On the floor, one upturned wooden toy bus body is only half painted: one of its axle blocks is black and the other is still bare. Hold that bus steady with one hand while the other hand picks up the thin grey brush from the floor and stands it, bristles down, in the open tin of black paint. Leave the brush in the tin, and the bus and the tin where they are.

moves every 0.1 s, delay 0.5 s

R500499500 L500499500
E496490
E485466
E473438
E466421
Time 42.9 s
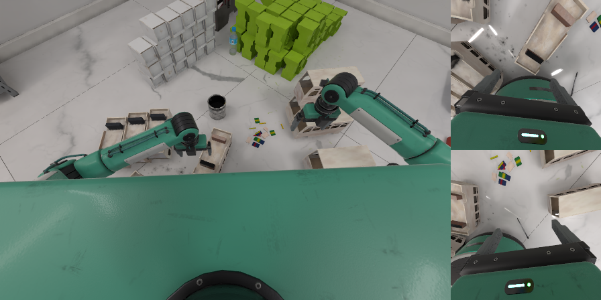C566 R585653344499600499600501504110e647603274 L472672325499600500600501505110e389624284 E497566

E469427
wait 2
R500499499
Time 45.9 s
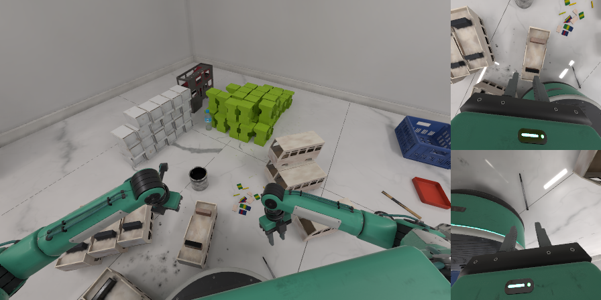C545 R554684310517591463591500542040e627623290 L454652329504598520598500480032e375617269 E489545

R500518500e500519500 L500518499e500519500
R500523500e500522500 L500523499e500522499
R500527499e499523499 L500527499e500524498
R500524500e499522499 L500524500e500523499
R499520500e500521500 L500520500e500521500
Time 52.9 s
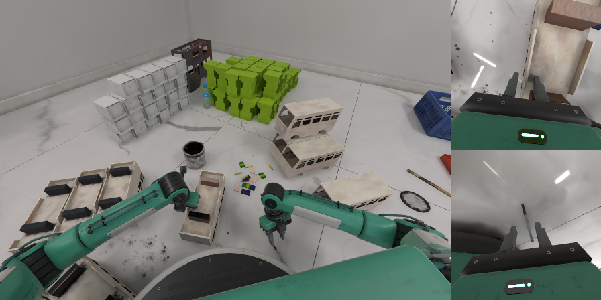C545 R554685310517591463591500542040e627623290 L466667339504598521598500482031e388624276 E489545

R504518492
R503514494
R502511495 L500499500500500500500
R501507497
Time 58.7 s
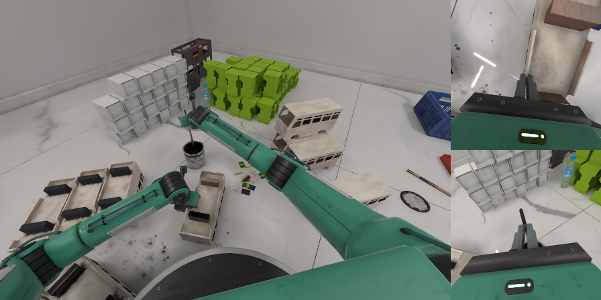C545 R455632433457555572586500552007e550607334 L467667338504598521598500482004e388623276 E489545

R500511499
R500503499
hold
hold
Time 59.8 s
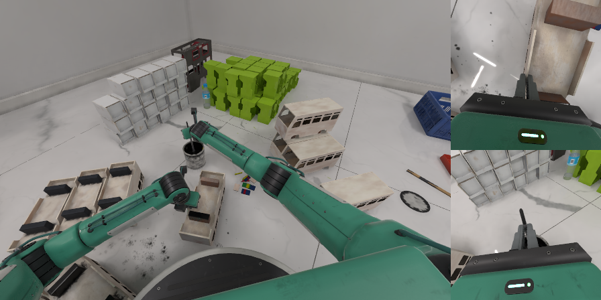C545 R455645434457555572586500552007e546611331 L467667338504598521598500482004e388623276 E489545

R498512503
R495524506
R495528506
R497524504
R498520503
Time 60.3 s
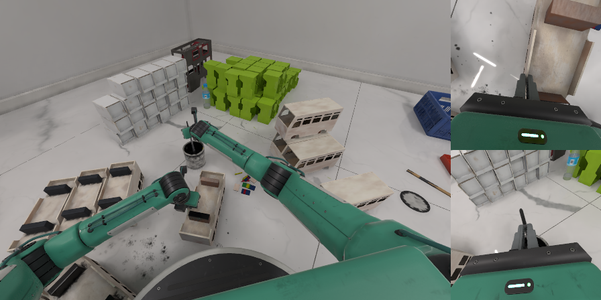C545 R455645434457555572586500552007e546611331 L467667339504598521598500482004e388623276 E489545

R498514502
R499507501
hold
hold
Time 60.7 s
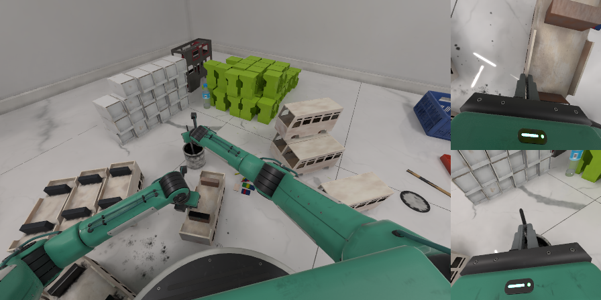C545 R453656436457555572586500552007e539610329 L467667338504598521598500482004e388623276 E489545

hold
hold
R501498500500499500525
hold
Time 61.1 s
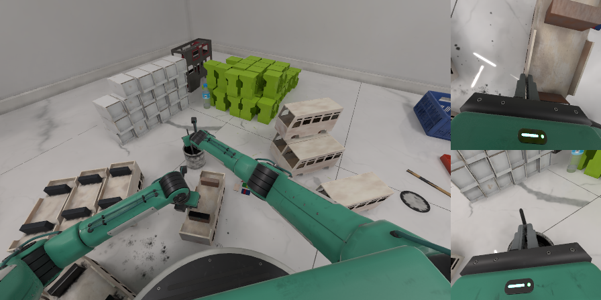C545 R452660437457555572586500552007e535609329 L467667338504598521598500482004e388623276 E489545

R501499499500500500500
R500499499
R502496497
R505490491
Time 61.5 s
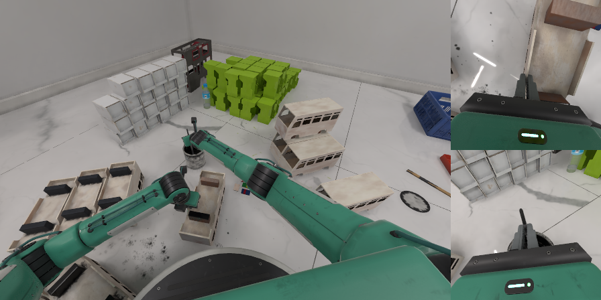C545 R452660437456555571585500552017e535609329 L467667338504598521598500482004e388623276 E489545

R510484485
R512477480e536516499
R514470477e538513499
R516464474e537511498
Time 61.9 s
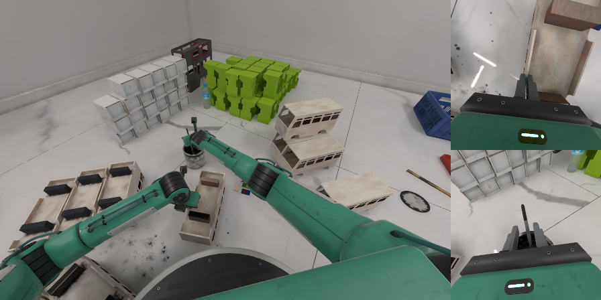C545 R453659436456555571585500552032e536610329 L467667338504598521598500482004e388623276 E489545

R516461474e533507498
R514461477e527503500
R512463479e522500501
R511465481e518498502
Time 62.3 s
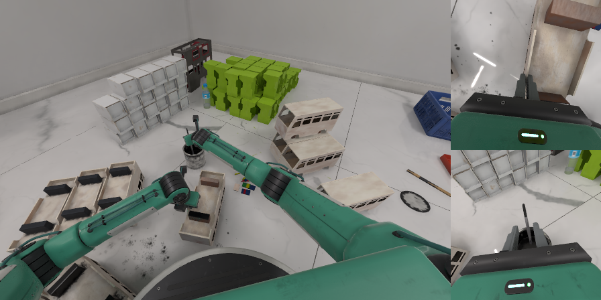C545 R458649428456555571585500552032e551616328 L467666338504598521598500482004e388623276 E489545

R508473487e512497502
R504487494
hold
hold
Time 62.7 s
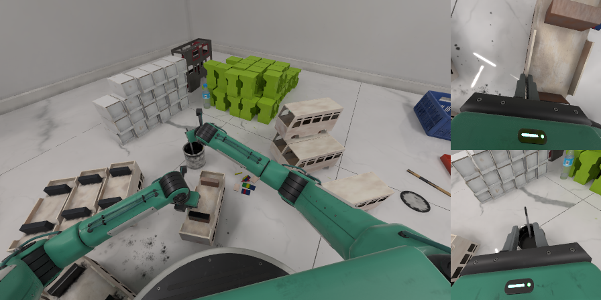C545 R464633418456555571585500552032e563618328 L467666339504598521598500482004e388623276 E489545

hold
hold
R500498500500500500540 L500499499500500500540
R500498500500500500540
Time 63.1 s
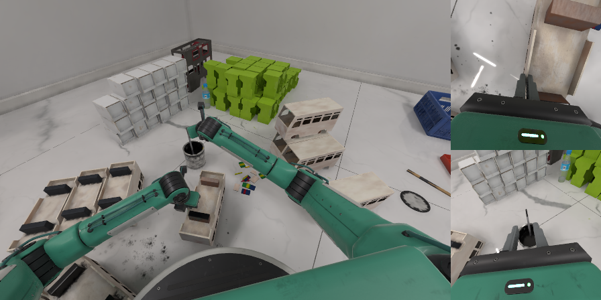C545 R466628416456555571585500552032e567618328 L467666339504598521598500482004e388623276 E489545

R500499500500500500540
R500499499500500500540
R500499499501500500532
hold
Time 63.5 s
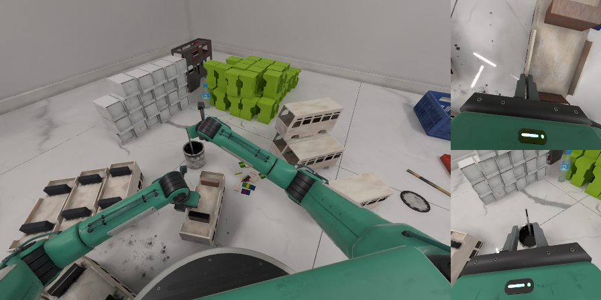C545 R466628416456555571585500552048e567617328 L467666338504598521598500482020e388623276 E489545

L500498500
L500490499
R500499500 L500481498
L499471498
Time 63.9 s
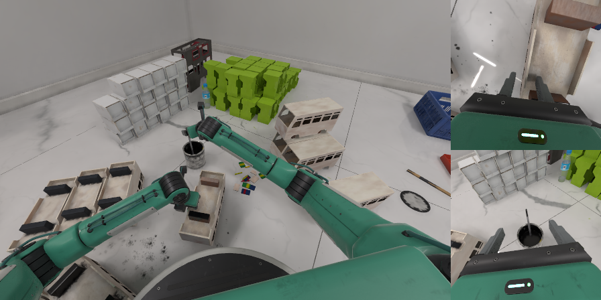C545 R466628416456555571585500552110e566618328 L467666338504598521598500482044e388623276 E489545

L499465497
L499459496
L499457495
L499458496
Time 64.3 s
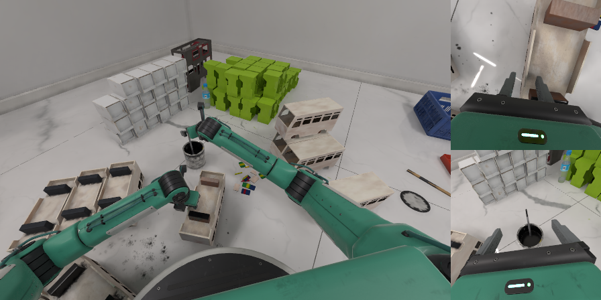C545 R466628416456555572585500552110e567618328 L467661338504598521598500482044e387623277 E489545

L500464496e496481515
L500478497e496483512
L500491499
hold
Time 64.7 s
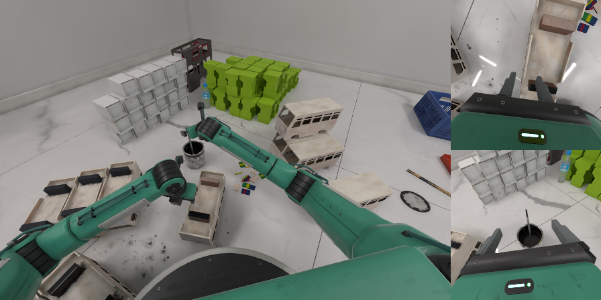C545 R466628416456554572585500552110e566618328 L466644336504598521598500482044e386618281 E489545

hold
hold
hold
hold
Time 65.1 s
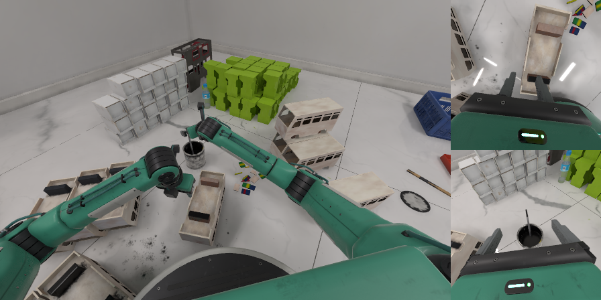C545 R466628416456555572585500552110e566618328 L466636335504598521598500482044e385612285 E489545

hold
hold
hold
hold
